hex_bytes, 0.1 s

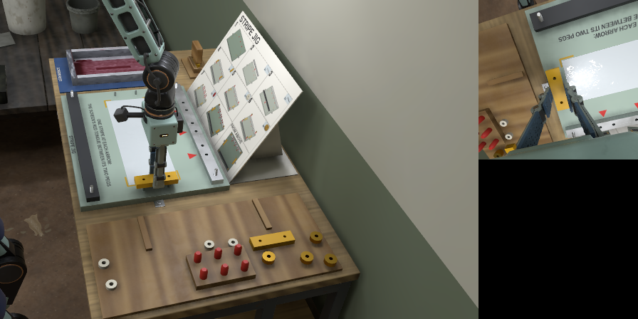R -92 880 995, -1 100 0, -32 0 95, 29. Base. Camera 943, 7 63 77, 99 -12 0

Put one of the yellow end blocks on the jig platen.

7FF8028118177F17FEFFF800800800
